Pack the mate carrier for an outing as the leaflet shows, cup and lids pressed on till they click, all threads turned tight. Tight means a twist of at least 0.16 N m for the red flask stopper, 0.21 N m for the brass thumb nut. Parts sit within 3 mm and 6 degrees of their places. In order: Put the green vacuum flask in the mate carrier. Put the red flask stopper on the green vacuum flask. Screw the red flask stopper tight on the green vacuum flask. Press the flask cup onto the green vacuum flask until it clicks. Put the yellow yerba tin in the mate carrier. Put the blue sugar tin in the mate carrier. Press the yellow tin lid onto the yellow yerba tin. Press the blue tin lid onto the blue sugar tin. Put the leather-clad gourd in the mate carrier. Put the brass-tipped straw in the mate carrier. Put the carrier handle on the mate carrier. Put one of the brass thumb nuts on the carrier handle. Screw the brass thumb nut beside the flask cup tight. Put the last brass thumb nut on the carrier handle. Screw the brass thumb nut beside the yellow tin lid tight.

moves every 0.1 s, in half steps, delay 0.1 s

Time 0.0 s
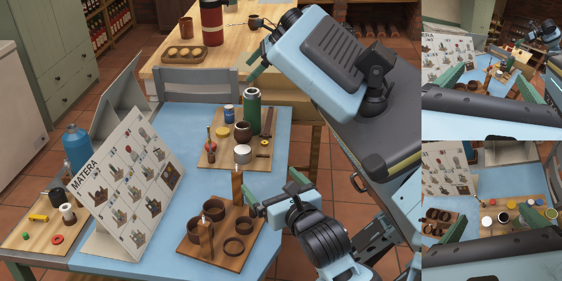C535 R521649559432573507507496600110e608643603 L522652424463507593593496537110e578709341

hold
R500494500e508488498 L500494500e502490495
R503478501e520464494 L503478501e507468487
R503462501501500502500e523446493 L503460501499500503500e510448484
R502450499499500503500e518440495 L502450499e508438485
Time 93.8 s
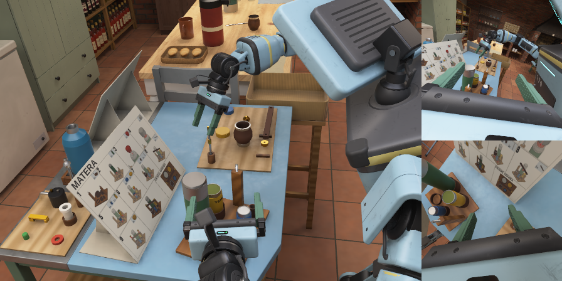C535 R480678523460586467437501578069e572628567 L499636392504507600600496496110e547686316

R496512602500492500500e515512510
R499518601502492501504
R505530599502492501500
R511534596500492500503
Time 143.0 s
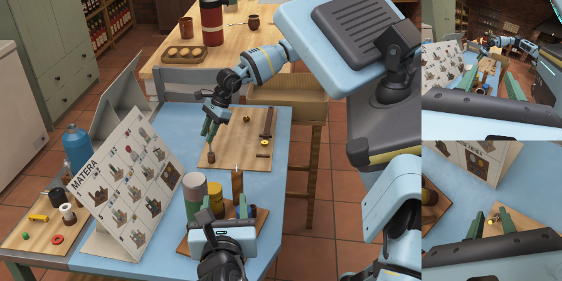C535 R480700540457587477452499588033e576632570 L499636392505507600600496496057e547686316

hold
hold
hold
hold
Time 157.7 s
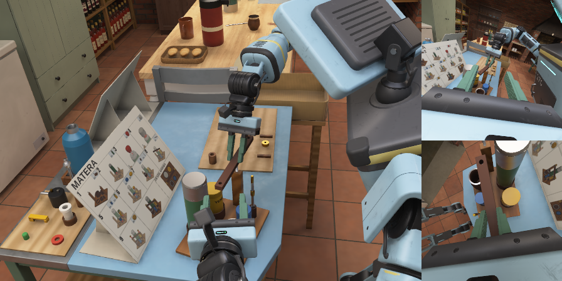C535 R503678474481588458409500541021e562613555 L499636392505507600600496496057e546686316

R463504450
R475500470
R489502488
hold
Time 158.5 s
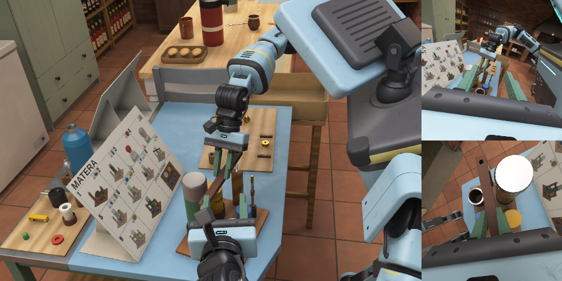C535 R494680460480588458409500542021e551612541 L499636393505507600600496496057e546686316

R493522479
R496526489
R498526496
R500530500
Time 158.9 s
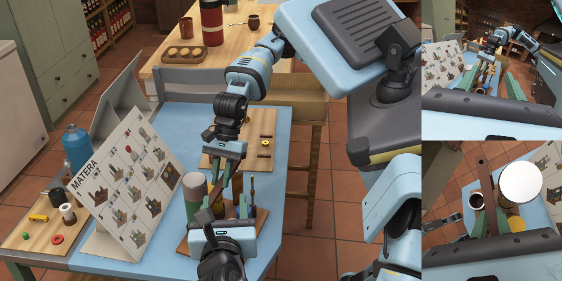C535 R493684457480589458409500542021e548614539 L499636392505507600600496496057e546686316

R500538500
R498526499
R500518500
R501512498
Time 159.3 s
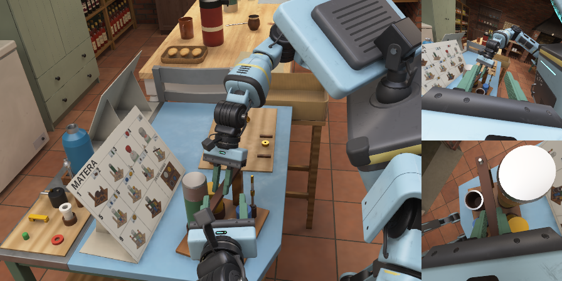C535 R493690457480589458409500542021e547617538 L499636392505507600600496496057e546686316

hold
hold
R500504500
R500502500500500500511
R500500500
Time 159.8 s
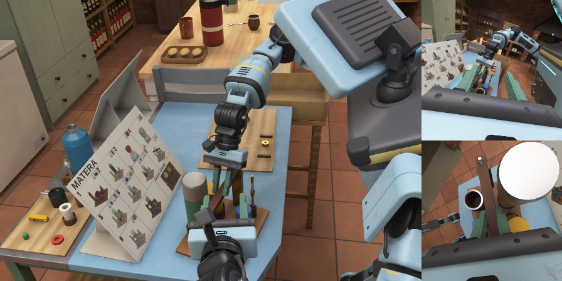C535 R493691457480588458409500542021e547617538 L499636392505507600600496496057e547686316

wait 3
R500500500
hold
hold
R500486500
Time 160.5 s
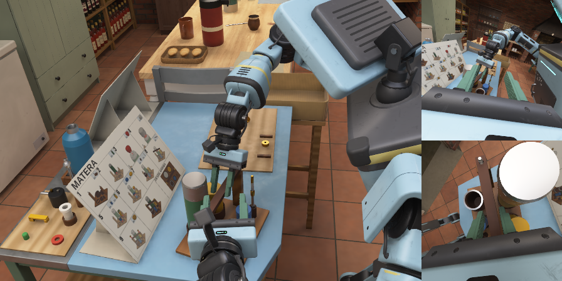C535 R493691457480588458409500542032e547617538 L499636392505507600600496496057e546686316

R500472503
R506452515e519476515
R515442535500498500500e532472531
R526460564500496500500e546486555
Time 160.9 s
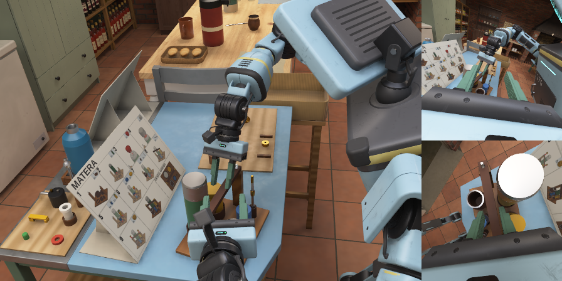C535 R494683459480588458409499542032e549614540 L499636392505507600600496496057e546686316

R537490588501496498500e558502572
R545510597501496498500e564512574
R546520596500494500503
R546528593501494498500
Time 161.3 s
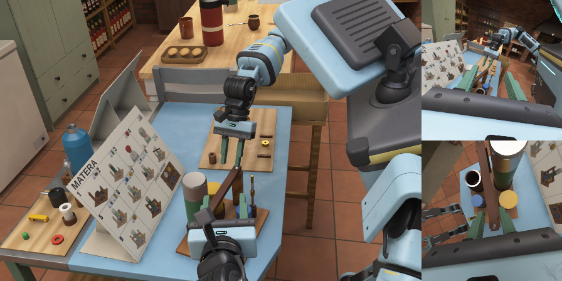C535 R502681479481589458408499539032e561614554 L499636392505507600600496496057e546686316

R549534590501494498500
R548538587501494498500
R549544586501494498505e572534547
R549550583501496498500e570534541
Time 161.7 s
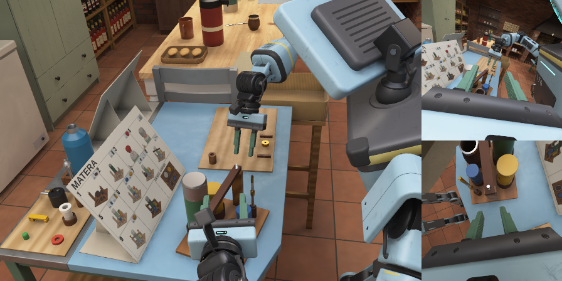C535 R513689499483589457406499535040e577621569 L499636392505507600600496496057e546686316

R548550581501496498503e569536535
R548552581501494498500e567532528
R548554581501494498503
R544548583501494498500
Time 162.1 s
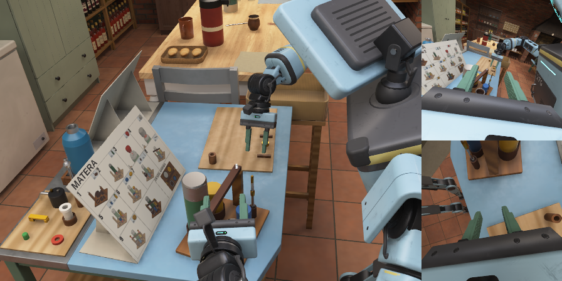C535 R523700517485589457405500531046e593629577 L499636392505507600600496496057e546686316

R541546586501494498503
R536542590
R532538595501496498503
R527532598501494498500
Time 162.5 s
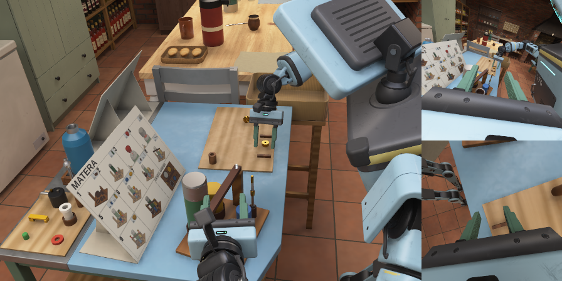C535 R533711539488590457404500527052e610638580 L499636392505507600600496496057e546686316

R520526600
R512516597502496501500
R507510587
R501504562501498498500
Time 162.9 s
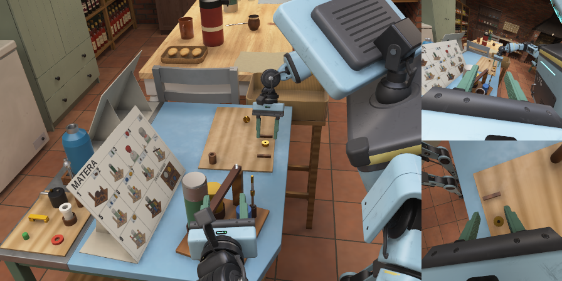C535 R536715558489590457403499525052e614640581 L499636392505507600600496496057e546686316

R500502538501498498503
R499500517
hold
hold
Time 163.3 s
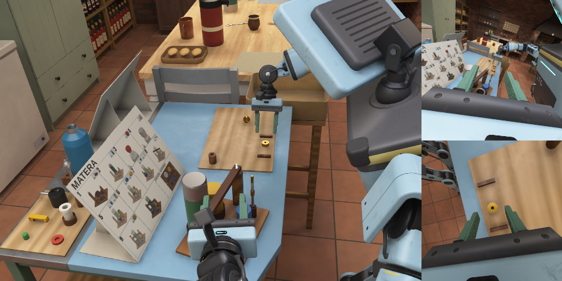C535 R536715566490590458403500524055e613640581 L499636392505507600600496496057e546686316

hold
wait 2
Re503506500
Re506516499
R500502500
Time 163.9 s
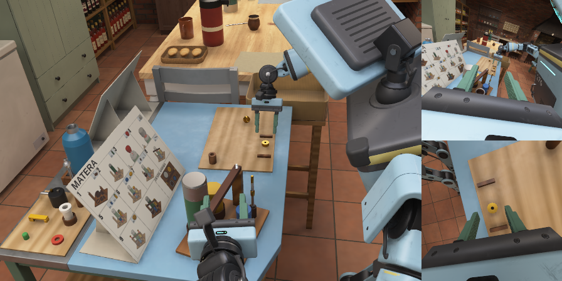C535 R536715566490590458403500524055e613641581 L499636392505507600600496496057e546686316

Re504516498
hold
Re506516499
R498500499
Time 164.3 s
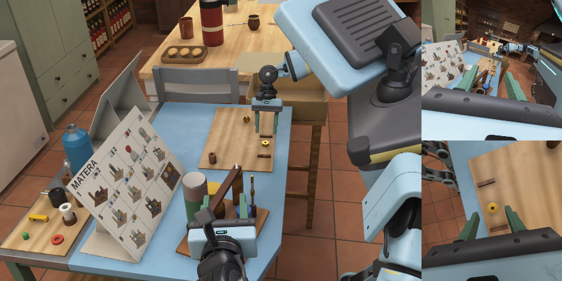C535 R536716566490590458403500524055e614644580 L499636392505507600600496496057e547686316

Re506514499
hold
Re504516498
R500500500
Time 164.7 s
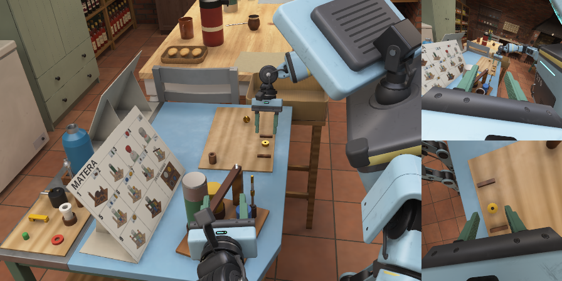C535 R536715566489590458403500524055e615647580 L499636392505507600600496496057e546686316

Re504518498
hold
Re504516498
Re505520497
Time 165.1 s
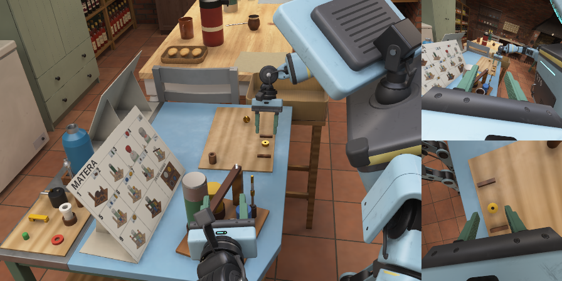C535 R536715566490590458403500524055e616650580 L499636392505507600600496496057e546686316

hold
Re502518497
Re504526495
Re504524495
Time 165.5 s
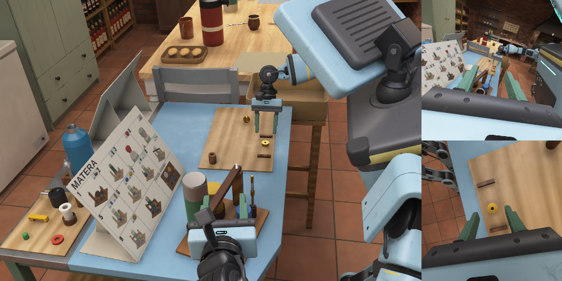C535 R536715566490590458403500524055e617656579 L499636392505507600600496496057e546686316

Re504522495
Re504524495
Re502528494
Re502532491
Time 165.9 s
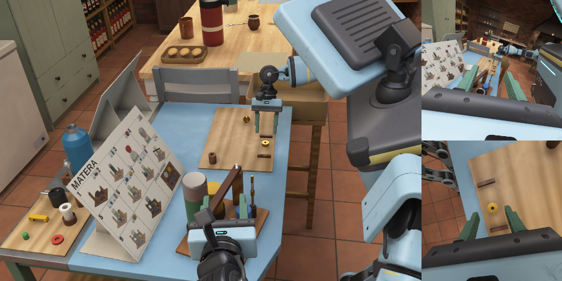C535 R536715566490590458403500524055e617660578 L499636392505507600600496496057e546686316

Re500534490
Re500538487
Re499536489
hold
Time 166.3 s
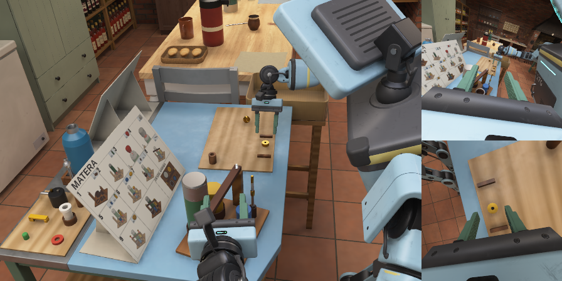C535 R536715566490590458403500524055e617669576 L499636392505507600600496496057e546686316

hold
R500500500499500502500
hold
hold
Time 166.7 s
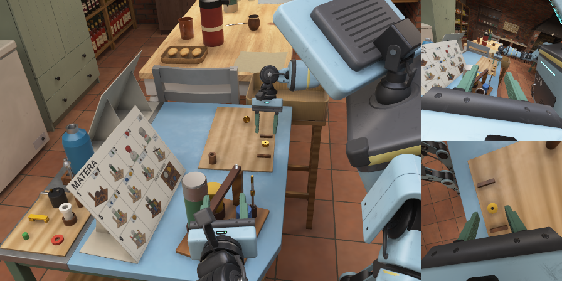C535 R536716566489590458403499524055e618669576 L499636392505507600600496496057e546686316

R500502497504500498500
R500506497511500496500
R498512496519500495500
R498516496526500493500
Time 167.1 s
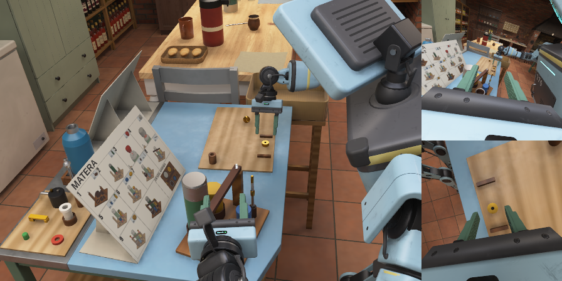C535 R536717565491593465403500524055e617669576 L499636392505507600600496496057e546686316

R498520493532500492500
R499522492533500491500
R499526494533500491500
R498530496529500492500
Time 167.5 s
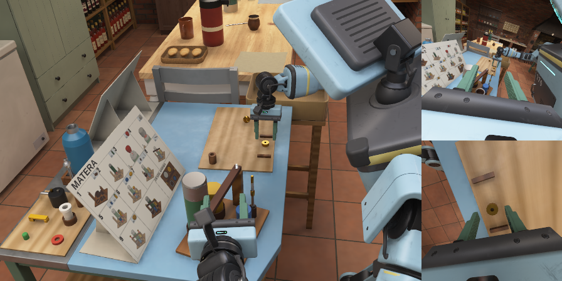C535 R535721564497599486403501524055e614671575 L499636392505507600600496496057e546686316

R498530496519500495500
R500526497512500497500
R501516498
hold
